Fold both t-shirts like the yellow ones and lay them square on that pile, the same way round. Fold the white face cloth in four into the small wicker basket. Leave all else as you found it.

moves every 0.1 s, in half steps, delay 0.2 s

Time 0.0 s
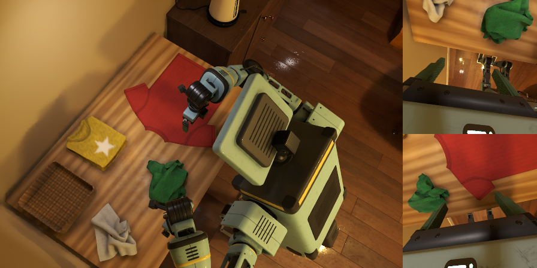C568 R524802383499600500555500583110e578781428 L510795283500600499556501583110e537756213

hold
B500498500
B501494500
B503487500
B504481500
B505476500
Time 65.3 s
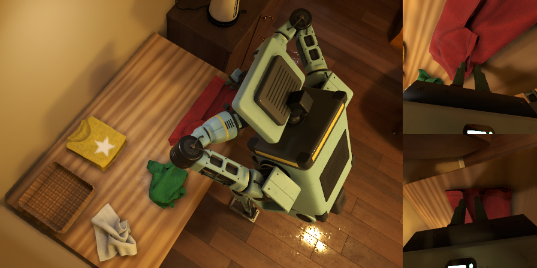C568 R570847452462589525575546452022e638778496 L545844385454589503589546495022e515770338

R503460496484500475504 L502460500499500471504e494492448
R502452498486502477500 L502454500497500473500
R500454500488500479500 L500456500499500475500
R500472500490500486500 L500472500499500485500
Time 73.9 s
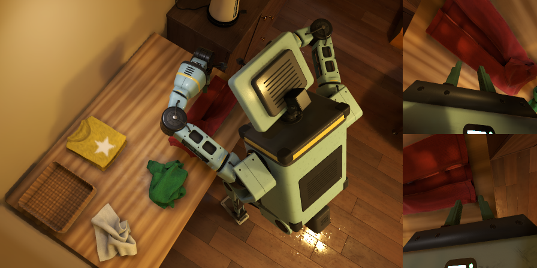C568 R583843446483599503554507584038e658777483 L538832438513599492492493401038e503783372

R498502502498500500500 L544518555500522502500e553504561
R498500500496500499500 L539520550500522502500e553504553
R498502500 L536518546500522502500e552508549
R498502502498500500500e498498500 L533520541500524502500e547510540
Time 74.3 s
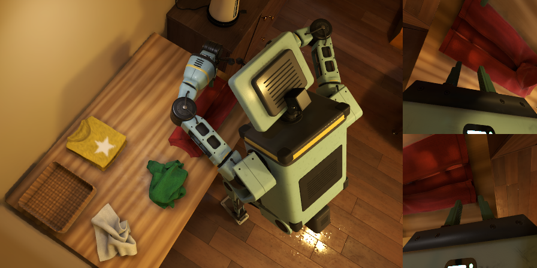C568 R583843446484599501554508584038e658778484 L547836450511599489478491403038e514785385

R498502500498500500504e500498500 L530522536502522502504
R498502500496500499500e500500500 L525520529502522502500
R500506498496500497497 L518522524500522502497
R500504500 L511522516500522502500
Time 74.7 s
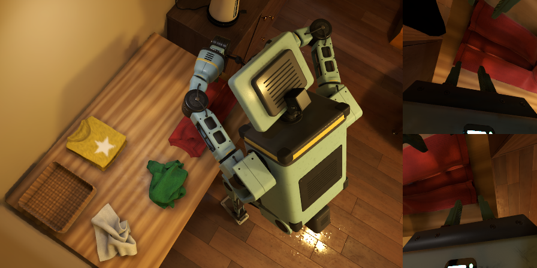C568 R582844446484599499554509584042e658778484 L554840459508599487462491408042e525787394

R500508500498500500500 L508524510500520502500
R500512500 L503526505500512502500
R500520500 L502530502
R500530500 L500532500
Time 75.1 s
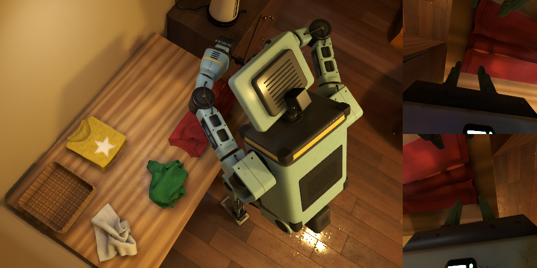C568 R582845445485599497554510583039e658779484 L557845462504599485447490416039e531790398

R500534500 L500532500
R500530500 L500526500
R500522500 L500518500
R500512500 L500508500
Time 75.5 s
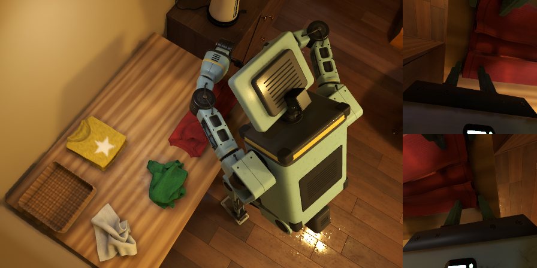C568 R582851445485599497554511583039e657782484 L558851463503599485446489417039e532794399

hold
hold
hold
hold
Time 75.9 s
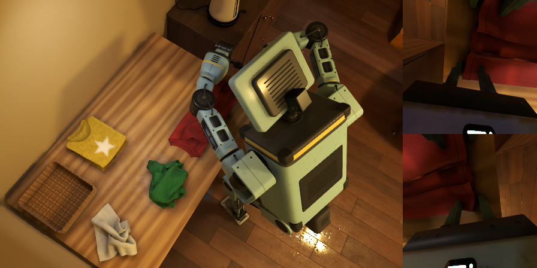C568 R582853445485599497554510583039e656783484 L558853463503599486446490416038e531795399

R500506500498500500494 L500508500500500500495
R500506498 L498508498
R499506496500500500489 L497506495498500500493
R497506495 L495506493
R497504493498500500491 L495506493498500500490
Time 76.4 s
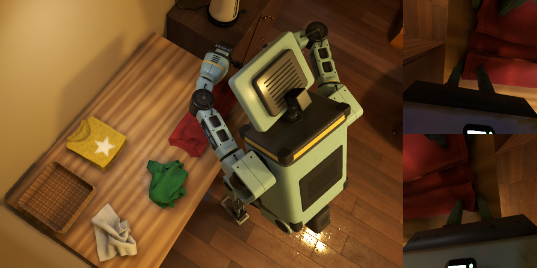C568 R582853445485599497554510583028e656783484 L558853463503599487446490416028e531795398

R495504493 L493506493
R497506495500500500497 L495506495498500500497
L495506495
R499506496500500500493 L495506495500500500494
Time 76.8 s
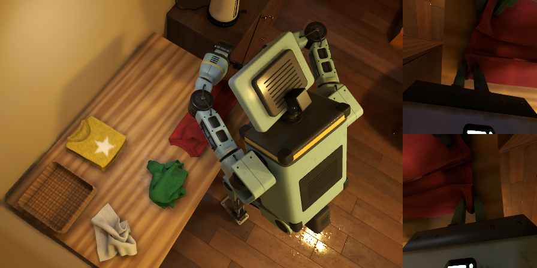C568 R581853444485599497554511583017e655783484 L557853462503599486446490416016e530795398

R497506495 L495506495
R497506495500500498496 L497506495500500500496
L495506495
R498506498 L495506495
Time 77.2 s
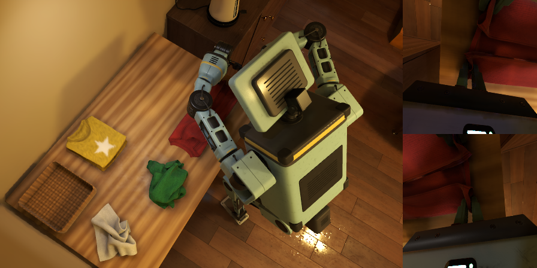C568 R581853443485599497554511583007e655783484 L556853461503599486446490417007e529795397

R497506495 L495506495
R497506495 L495506495
R499506496
hold
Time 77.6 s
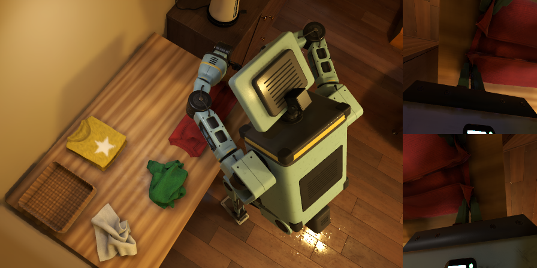C568 R580853443485599497555510583007e653783484 L556853460503599486446490417006e528795397

hold
R500504498 L496504497
R499492496502498498500 L495492495500500498500
R495476493504498499500 L493478493503500496500
R494466491506500499500e484466489 L492466490505500495490e475478481
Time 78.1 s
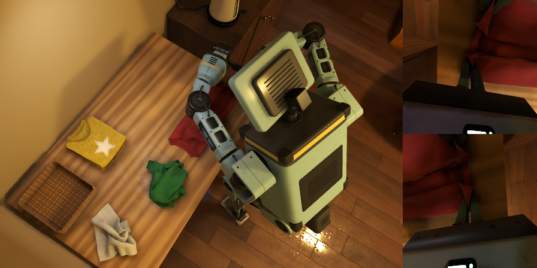C568 R580853442486599497555510583006e653783484 L556853460504599486446490417006e527795396

R494464489509500498500 L492464490505500495500e478476486
R494466489509500498500 L492466490505500495500
R492466488507500497500 L492466488505500493500
R492466488507500497500 L492464488503500493500
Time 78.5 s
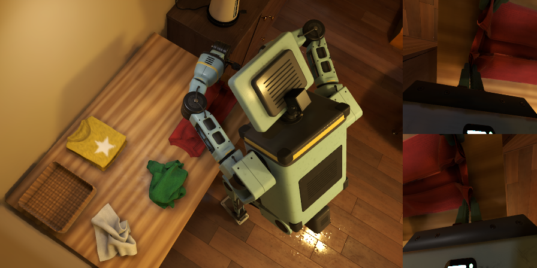C568 R579846440487599503554505584006e650778482 L554846458507599489445495416004e523791393

R490466486506500499500 L492466488503500494500
R491466484 L490468486
R489466482 L489468484
R489466482 L487468481
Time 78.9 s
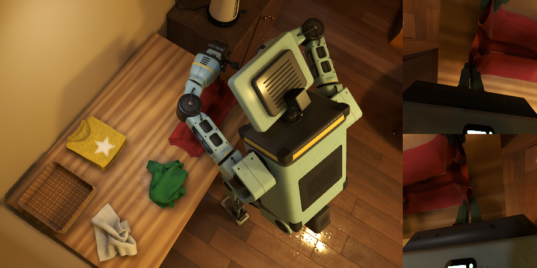C568 R577838438488599507554500584006e646772479 L552838455512599492445500416004e518788389

R487468481 L487468481
R486468479 L486468479e484478479
R486468477 L486468477
R486468475 L484468475
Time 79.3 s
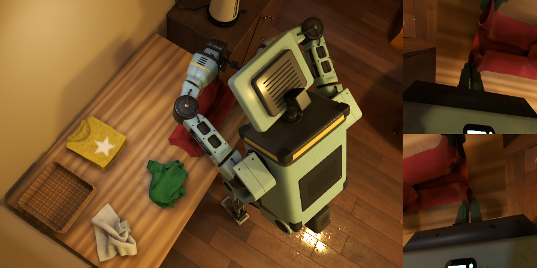C568 R575831434488599507554500584006e643768477 L550831451512599492445500416004e514785386

R486470475 L484470475
R483470474 L484468475
R484470475e480478478 L484470477
R491482482 L491482484
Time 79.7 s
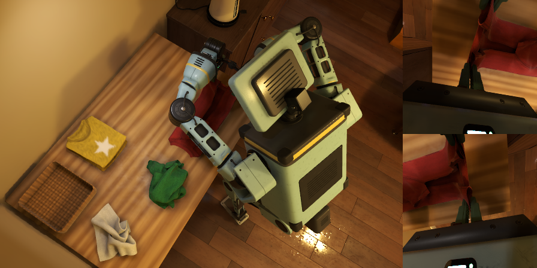C568 R571824428488599507554500584006e638764474 L546825445512599492445500416004e511781381

hold
hold
R500500502 L500500502
hold
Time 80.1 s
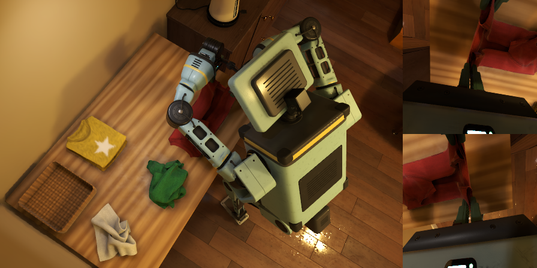C568 R570821425488599507554500584006e635761471 L545821443512599492445500416004e508780378

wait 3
B500501500
B498505500
B496511500
B494517500
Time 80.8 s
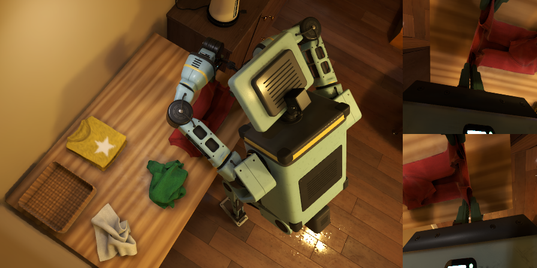C568 R569821425488599507554500584006e635762471 L545821443512599492445500416004e508780378

B492522500
B490526500
B489530500
B488533500
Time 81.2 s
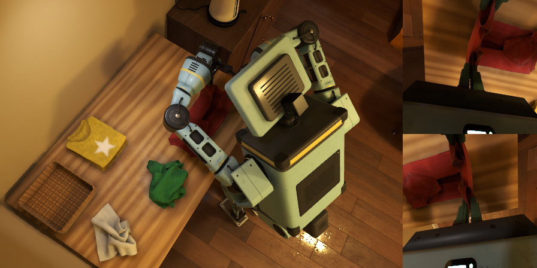C568 R566821420488599507554501584006e632762465 L541821437512599492445500416004e505780372

B488536500
B488536500
B488535500
B488533500
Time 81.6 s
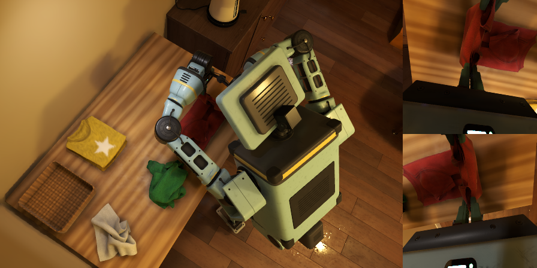C568 R558821407488599507554500584006e624762452 L533821424512599492445500416004e497780360

B489531500
B490528501
B491524501
B493519500
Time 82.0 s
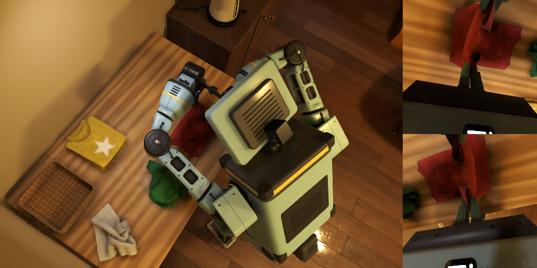C568 R549821394488599507554500584006e615762439 L525821411512599492445500416004e488780346

B495513499
B498507500
hold
hold
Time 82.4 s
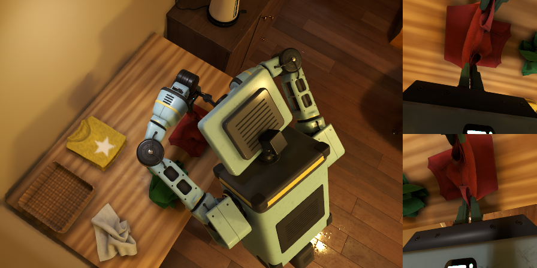C568 R544821386488599507554500584006e610761431 L520821403512599492445500416004e483780338

hold
hold
hold
hold
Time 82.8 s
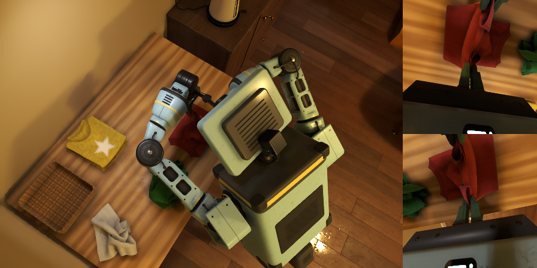C568 R544821386488599507554500584006e610762431 L519821403512599492445500416004e483780338

hold
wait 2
Re497510504
Re492532511
Re487548514
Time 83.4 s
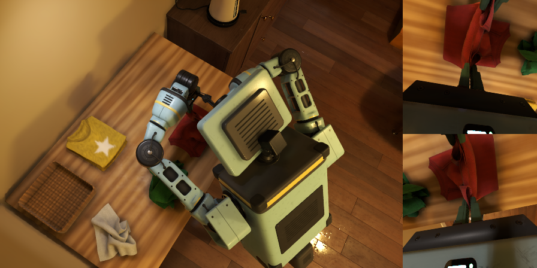C568 R544821385488599507554500584006e610762431 L519821403512599492445500416004e483780338

Re489548514
Re486548510
R497506493502500498500 L497504495502500498500
R492514486505500495500 L490512486505500497500
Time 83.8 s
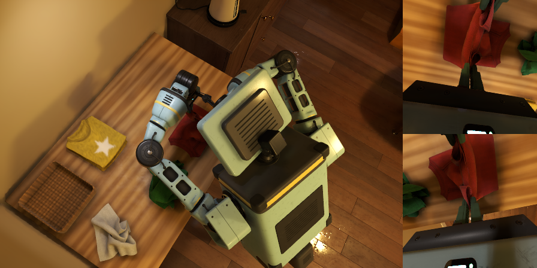C568 R544821386488599507554501584006e608770434 L519821403512599492445500416004e483780338

R488516479507500495500 L486518479507500495500
R488518477507500495500 L484520477509500496500
R490520480507500493500 L486518479509500496500
R489520482507500493500 L487518481507500495500
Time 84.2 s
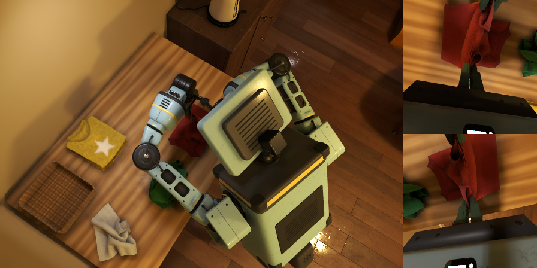C568 R542823383490599510554497584006e603773432 L518824400514599495445503416004e479782334

R489520484509500494500 L487520481507500495500
R491520484509500496500 L487520483509500496500
R493520484507500495500 L489520484509500496500
R492520486507500495500 L491520484507500493500
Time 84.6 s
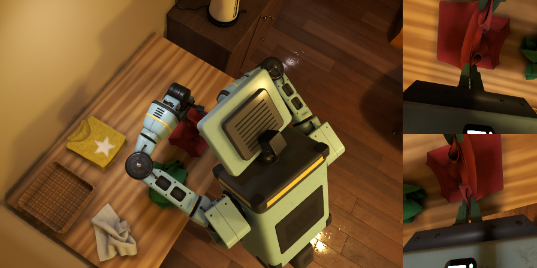C568 R540828379495599516554489583006e595774427 L515828396517599501445510417004e474786327

R492520486507500495500 L490520486507500495500
R494520487507500495500 L492520488507500495500e487508471
R494520489507500495500 L492520488507500497500e489508473
R494520489507500495500 L492520488507498497500
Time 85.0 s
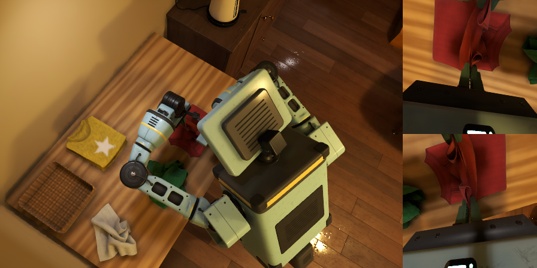C568 R538832376499598521554483583006e590774422 L512832392521598507446517418004e470790320

R496522489507500495500 L492522488507498495500
R494520489505500497500 L494520489509500496500
R496520491505500497500 L494520489509500498500
R496522491507500495500 L496520491507500497500
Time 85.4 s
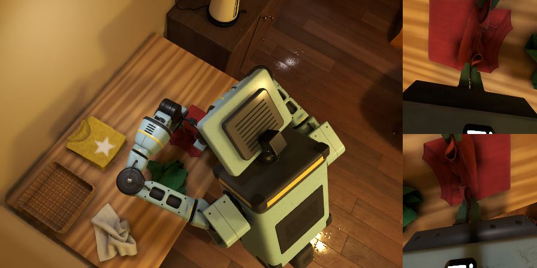C568 R537837373502596526553476582006e585775418 L511837390524596512447523418004e467793314

R496522491507500495500 L495522493507500497500
R496522491507500495500 L496522491507500497500
R497522493507500497500 L497520493507500495500
R499522496507500497500 L497522493507500495500
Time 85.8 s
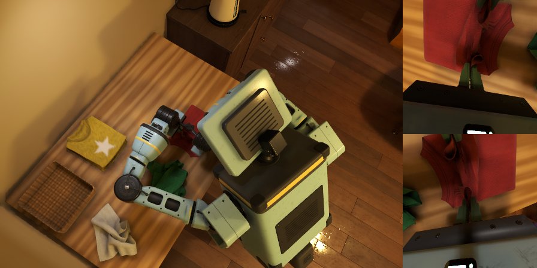C568 R536841371505595531552471580006e581777414 L510841388526595517448528420004e465797309

R499516496505500497500e489518492 L499518496507500497500
Re494514497
R500502500
hold
